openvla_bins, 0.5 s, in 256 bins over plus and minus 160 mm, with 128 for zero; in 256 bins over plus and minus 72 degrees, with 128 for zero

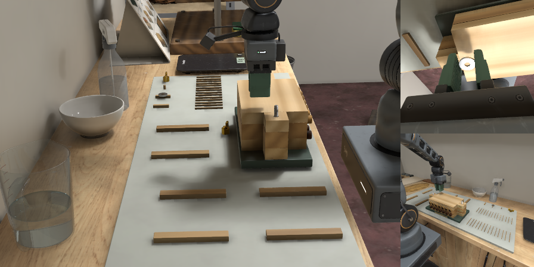R 116 -89 1193, 3 92 40, 1 -40 92, 23. Base. Camera 557, -3 -92 -40

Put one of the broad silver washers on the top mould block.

147 144 106 128 128 128 47 128 128 128
